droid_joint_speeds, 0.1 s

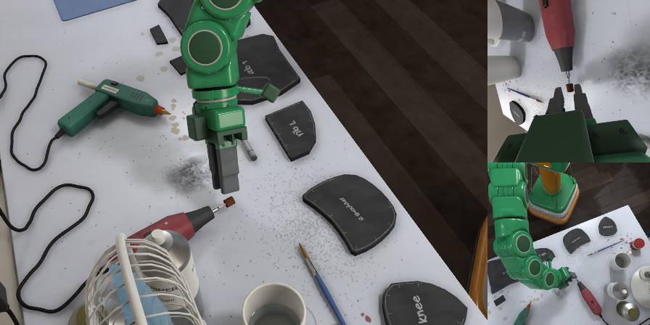R joints -8 26 -10 6 38 27 -32, 732 472 803, -26 49 -83, 72 -48 -51, 21. Camera 454 945 1485, 30 -58 -76, -92 -39 -6

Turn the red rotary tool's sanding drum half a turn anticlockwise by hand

[-0.44, 0.20, 0.40, -0.25, 0.16, 0.30, 0.19, 0.78]
